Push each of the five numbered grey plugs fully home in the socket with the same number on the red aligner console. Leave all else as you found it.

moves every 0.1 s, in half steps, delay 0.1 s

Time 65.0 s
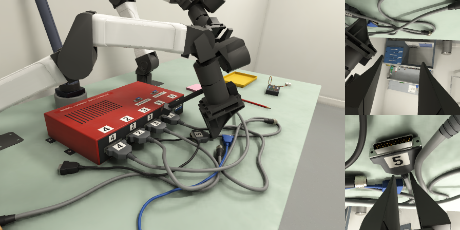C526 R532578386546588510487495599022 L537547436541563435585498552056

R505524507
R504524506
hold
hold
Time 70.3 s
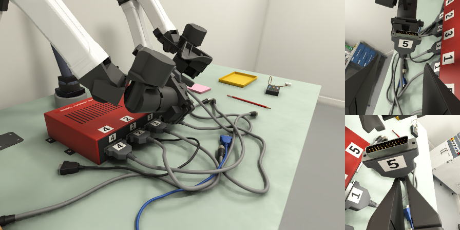C526 R509548397565525572557422476010 L504543410496517402451585517068

hold
L517504475498496504500
L531502453495492506500
L531506430495490509500
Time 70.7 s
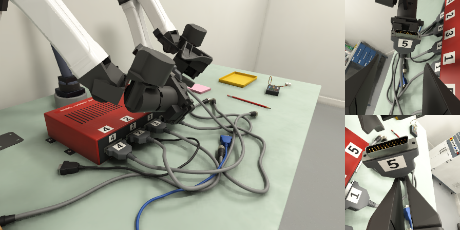C526 R509547397565525572557422476010 L504543410496517402450585517068

R496466504 L524502416495490509500
L514488415
L504478421493494496500
L499480439
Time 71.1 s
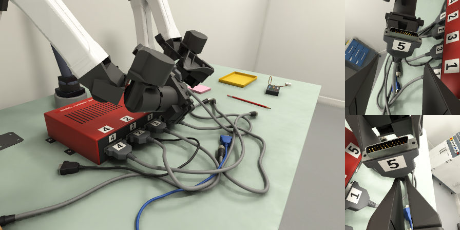C526 R509547397565525572557422476010 L504547401495519402444581518068

L499484457496496496500
hold
L506490483496498498500
hold
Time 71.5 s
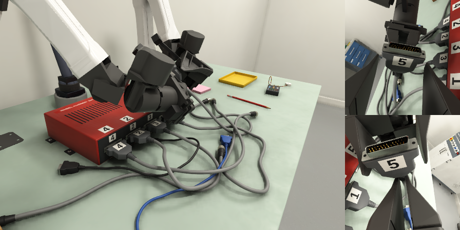C526 R509547397565525572557422476010 L503546396495518402445581518068

hold
hold
L507488490496500496460
L507488490496500496460
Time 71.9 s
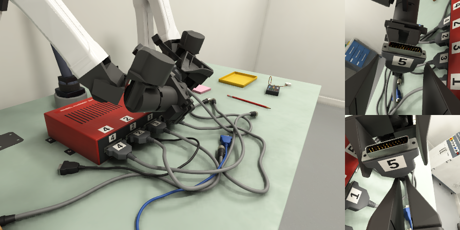C526 R509547397565525572557422476010 L503547395495518402444581518068

L507488490496500496460
L506490492496500498460
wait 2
R496480503501500494500
R499492502501500498512
R499496502
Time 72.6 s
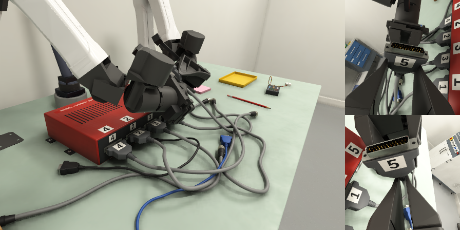C526 R509548397565525572557422476010 L503546395496518402444581517040

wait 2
R496494498 L505490494497502496500
R485494481498498499500 L512502495503504495500
R470494462498494499500 L519516498512510490500
R450496448496492500500 L521522502519516480500
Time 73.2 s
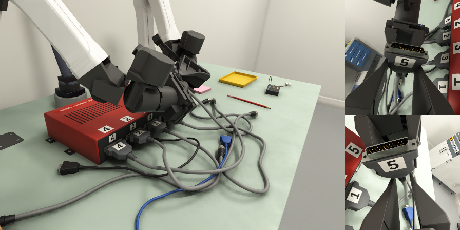C526 R509548397565525572557422476022 L504546395496518402444581517040

R430496435490492502503 L520524510526522471500
R413496434479490501500 L519528516531526462500
R403496440467488499500 L513534522535528457500
R408492442454484493500 L514544525541528454500
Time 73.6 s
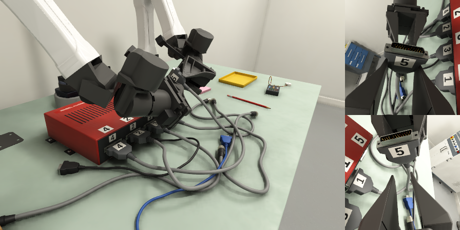C526 R505548389565527571557421478025 L507548395492526404453584526040

R421492440445482488506 L518552527544528453500
R430502431439484487500 L520552526545528451500
R439506422436486490503 L525554526546526449500
R444502416433486486500 L525556526546528449500
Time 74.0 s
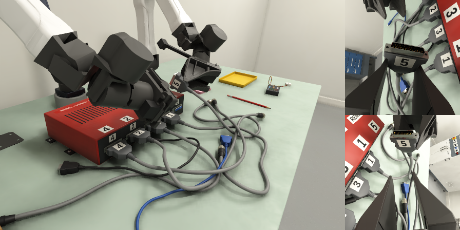C526 R495546380564537567554416495031 L509551397488541409472586542040

R443498409429488485504 L521556524546528449500
R440498405427486485500 L521552524545530446500
R439498404425486485504 L524546523543530446500
R437498403424486486500 L529544522543530446500
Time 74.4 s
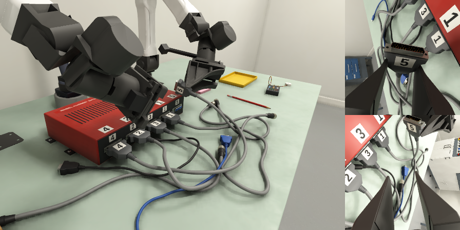C526 R490546369564549559548414519038 L511556398488557419493581558040

R437498403424486486504 L534542522543530446500
R437496403424486486500 L537542521541530445500
R439494402425486485503 L538540522542528443500
R440492401427486485500 L541538521542528443500
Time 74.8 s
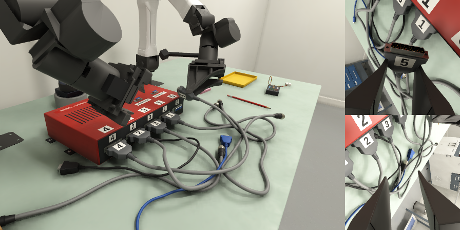C526 R483546358566560545542421544046 L514560400491571430516570569040

R442494401427486485504 L541534521542528443500
R439500404429486489500 L546532519540528442500
R434506409430486492503 L549530518540528444500
R434506413435486492500 L549528518540526444500
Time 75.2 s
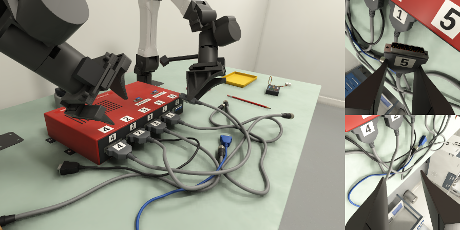C526 R476546346568567531535434566053 L516565402499582443537553576040

R438508419440488494500 L550528516541524445500
R445510436453492496500 L546530514543516446500
R454512454 L543532513544508448500
R467510472479498501500 L533534510546498454500
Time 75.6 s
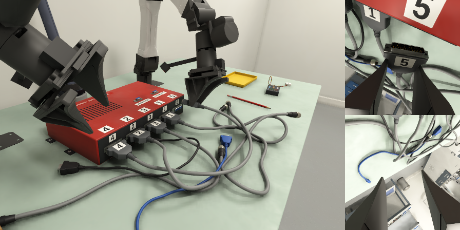C526 R470545335571568516529451582056 L519569404510589456553532578040

L526536506544490457500
L520528501537488467500
L516518495527488473500
L517508493516490481500
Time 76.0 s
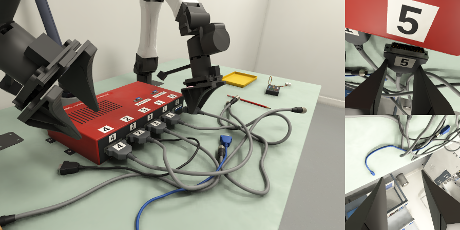C526 R468545332572569511528457586056 L520574405523593472558509581040

L516500490508494488500
L515494488
hold
hold
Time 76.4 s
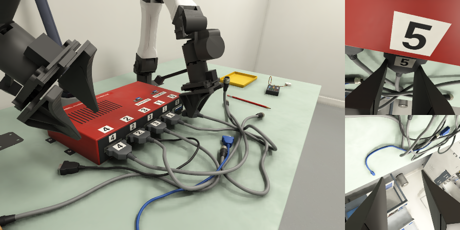C526 R468545332572569511527458586056 L520576406529594480556500583040

L505486489
L496480491501496494500
L488480492502496496500
L483480494503496499500
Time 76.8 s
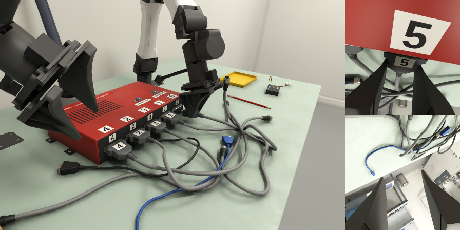C526 R468545332572569511527458586056 L520576406529594481556500583040

L476482495502498505500
L473486495500500509500
L475488496500502509500
L478488495
